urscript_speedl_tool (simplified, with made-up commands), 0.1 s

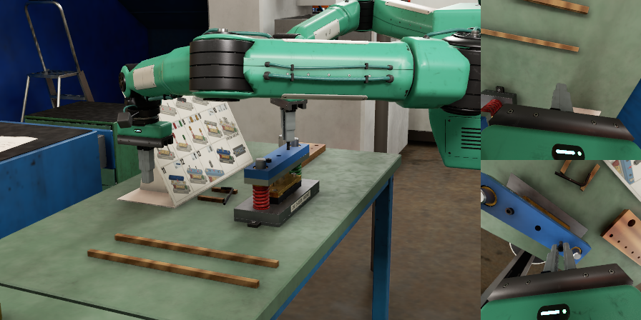R 106 354 1512, 0 100 0, -33 0 94, 11. L -211 392 1320, 0 100 0, -90 0 44, 0. Base. Camera 513, -1 26 96, 100 3 0

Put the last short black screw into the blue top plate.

right: speedl(in_tool([0.002, -0.002, 0.024, 0.00, 0.00, 0.00]), a=5)
right: rq_move(254)
left: speedl(in_tool([0.000, 0.000, 0.000, 0.00, 0.00, 0.00]), a=5)
left: rq_move(255)
set_base([0.000, 0.000, 0.00])
